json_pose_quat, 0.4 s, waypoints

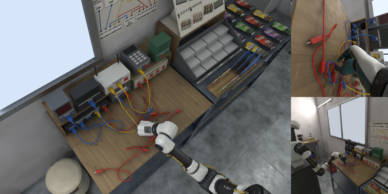R 548 -305 852, 31 -38 -87, 77 63 -1, 4, tips 15 33 124, 15 61 125, 6 44 74, -10 40 66, -22 39 59. Base. Camera 327 85 1967, 26 -44 -86, -82 -57 5
{"arm": {"position": [0.548, -0.305, 0.852], "rotation": [0.229, 0.412, 0.875, -0.112], "gripper": 0.004, "thumb": [0.015, 0.033, 0.124], "index": [0.015, 0.061, 0.125], "middle": [0.006, 0.044, 0.074], "ring": [-0.010, 0.040, 0.066], "little": [-0.022, 0.039, 0.059]}, "base": [0.000, 0.000, 0.000]}

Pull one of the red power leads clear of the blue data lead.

{"arm": {"position": [0.546, -0.306, 0.843], "rotation": [0.230, 0.413, 0.874, -0.111], "gripper": 0.003, "index": [0.016, 0.060, 0.125], "middle": [0.007, 0.044, 0.075], "ring": [-0.010, 0.040, 0.067]}, "base": [0.000, 0.000, -0.001]}
